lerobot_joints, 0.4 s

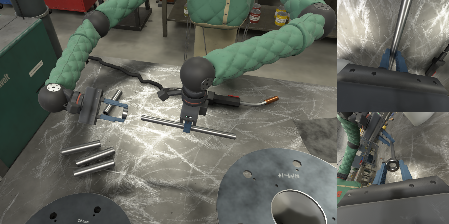R joints 73 32 -62 51 141 -86 -45, 1005 -220 190, -15 95 -26, 80 -4 -60, 35. L joints 92 14 -89 61 -86 89 -43, 989 -14 162, 0 -7 -100, -100 -1 0, 17. Torso joints 691. Camera 1495 46 773, -66 -16 -73, -22 97 -1
{"right_j1.pos": 73.4, "right_j2.pos": 32.5, "right_j3.pos": -61.6, "right_j4.pos": 51.3, "right_j5.pos": 141.3, "right_j6.pos": -86.3, "right_j7.pos": -45.3, "right_grip.pos": 32, "left_j1.pos": 92.3, "left_j2.pos": 14.4, "left_j3.pos": -89.3, "left_j4.pos": 61.0, "left_j5.pos": -86.2, "left_j6.pos": 88.8, "left_j7.pos": -43.0, "left_grip.pos": 16, "t1.pos": 691.2}

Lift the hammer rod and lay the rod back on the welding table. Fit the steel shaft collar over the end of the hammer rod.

{"right_j1.pos": 73.5, "right_j2.pos": 32.5, "right_j3.pos": -62.8, "right_j4.pos": 51.8, "right_j5.pos": 142.4, "right_j6.pos": -85.4, "right_j7.pos": -45.8, "right_grip.pos": 23, "left_j1.pos": 92.4, "left_j2.pos": 14.5, "left_j3.pos": -89.2, "left_j4.pos": 61.1, "left_j5.pos": -86.2, "left_j6.pos": 88.9, "left_j7.pos": -43.0, "left_grip.pos": 0, "t1.pos": 691.7}
